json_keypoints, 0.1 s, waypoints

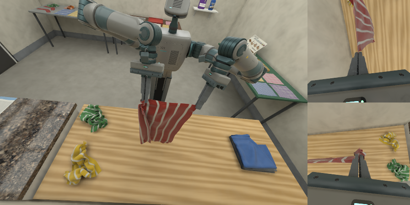R 672 -133 1352, 38 2 -93, -20 -98 -10, 4. L 672 121 1349, 37 -17 -91, -93 1 -37, 2. Base. Camera 1011 -113 1752, -63 4 -77, -6 99 11
{"right": {"points": [627.0, -135.2, 1462.7, 674.4, -121.4, 1352.7, 669.7, -144.8, 1350.3]}, "left": {"points": [627.7, 141.4, 1459.0, 661.7, 120.8, 1345.2, 681.7, 120.5, 1353.3]}, "base": [0.0, 0.0, 0.000]}

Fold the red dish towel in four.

{"right": {"points": [626.3, -138.7, 1461.9, 675.9, -129.0, 1352.2, 667.1, -153.0, 1349.2]}, "left": {"points": [627.9, 146.8, 1459.6, 663.4, 129.4, 1345.9, 682.0, 129.4, 1353.5]}, "base": [0.4, 0.2, 0.000]}
